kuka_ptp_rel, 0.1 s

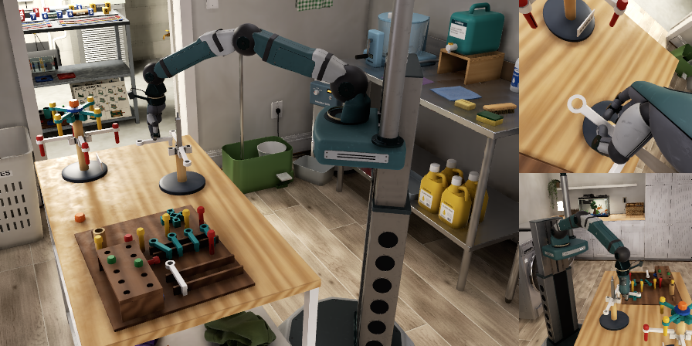R joints 7 64 55 60 58, 709 -39 183, -24 54 -80, 34 -72 -60, 4, tips 18 32 107, 19 59 108, 6 44 64. Torso joints 778. Base. Camera 62 1657 978, 14 -88 -46, -99 -16 0

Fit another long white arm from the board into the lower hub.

PTP_REL {A1 -0.01, A2 0.07, A3 -0.09, A4 0.10, A5 0.24}
GRIP(0.8)
